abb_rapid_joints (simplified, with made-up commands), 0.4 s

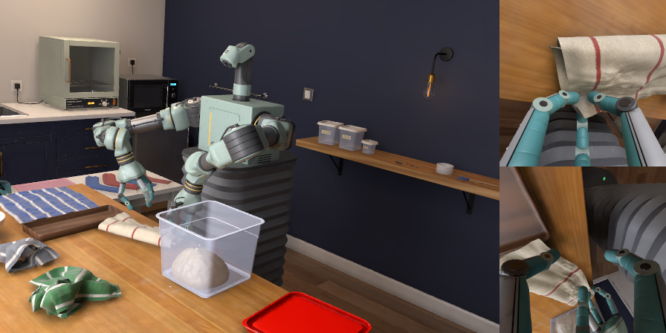R joints 68 39 -74 117 -117 106 81, 367 -103 976, -28 29 -92, -71 58 39, 77, tips 0 -47 147, 40 23 147, -40 23 147. L joints 98 30 -125 137 -140 67 56, 351 90 928, 14 -19 -97, 73 -64 23, 15, tips 0 17 147, 13 -7 146, -13 -8 146. Torso joints 435. Base. Camera 1332 1321 1579, -70 -67 -25, -70 70 9
T_ROB_R: MoveAbsJ [68.4,39.4,-73.6,116.9,-117.4,105.8,81.2], v10, fine, tool0;
T_ROB_R: g_MoveTo 76.8;
T_ROB_R: Set_thumb [0.0,-46.9,146.6];
T_ROB_R: Set_index [39.9,23.1,146.7];
T_ROB_R: Set_middle [-40.0,23.2,146.7];
T_ROB_L: MoveAbsJ [98.4,29.5,-125.2,137.0,-140.3,66.7,56.4], v10, fine, tool0;
T_ROB_L: g_MoveTo 15.4;
T_ROB_L: Set_thumb [0.0,17.1,146.6];
T_ROB_L: Set_index [13.1,-7.1,145.9];
T_ROB_L: Set_middle [-12.6,-8.2,145.7];
Set_torso [435.0];
Set_base [0.0,0.0,0.0];

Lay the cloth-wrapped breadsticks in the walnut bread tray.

T_ROB_R: MoveAbsJ [72.8,39.2,-75.7,118.4,-119.4,106.8,74.8], v50, fine, tool0;
T_ROB_R: g_MoveTo 88.6;
T_ROB_R: Set_thumb [0.0,-52.9,146.6];
T_ROB_R: Set_index [44.9,25.6,146.7];
T_ROB_R: Set_middle [-44.8,25.8,146.7];
T_ROB_L: MoveAbsJ [98.4,26.4,-124.5,139.1,-140.5,70.7,59.2], v40, fine, tool0;
T_ROB_L: g_MoveTo 28.3;
T_ROB_L: Set_thumb [0.0,22.5,146.7];
T_ROB_L: Set_index [19.6,-11.3,146.5];
T_ROB_L: Set_middle [-18.4,-10.5,146.8];
Set_base [0.1,0.0,0.0];
